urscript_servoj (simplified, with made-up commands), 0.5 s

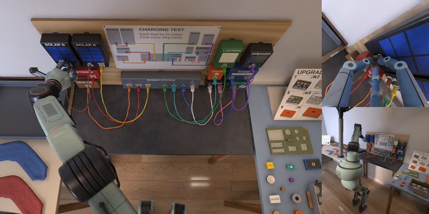R joints -45 43 70 106 -37 -29, 624 458 1045, 81 8 -59, 37 -84 40, 13, tips 0 -14 147, 12 7 146, -13 8 147. Torso joints 263. Base. Camera 178 31 1877, 35 2 -94, 9 -100 1
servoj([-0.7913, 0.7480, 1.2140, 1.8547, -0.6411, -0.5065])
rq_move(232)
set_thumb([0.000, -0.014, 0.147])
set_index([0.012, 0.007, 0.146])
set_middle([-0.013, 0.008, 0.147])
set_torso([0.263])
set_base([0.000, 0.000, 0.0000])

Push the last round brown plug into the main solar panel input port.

rq_move(255)
set_thumb([0.000, 0.002, 0.139])
set_index([-0.006, -0.003, 0.135])
set_middle([0.008, -0.004, 0.134])
